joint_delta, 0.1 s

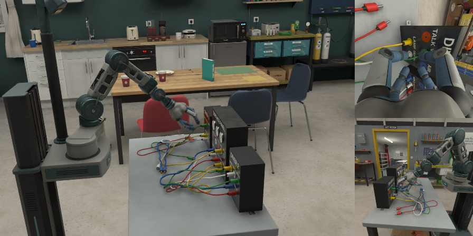R joints -80 57 30 113 16 -7 62, 621 289 150, 73 1 -68, 49 -70 52, 40, tips 0 -31 158, 29 0 157, 0 28 157, -30 0 157. Torso joints 589. Base. Camera 352 -1523 862, 9 93 -35, 99 -11 -3

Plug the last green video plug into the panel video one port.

R522491427495482678486498t500502501i499500500m500501500r502500501 B500500500
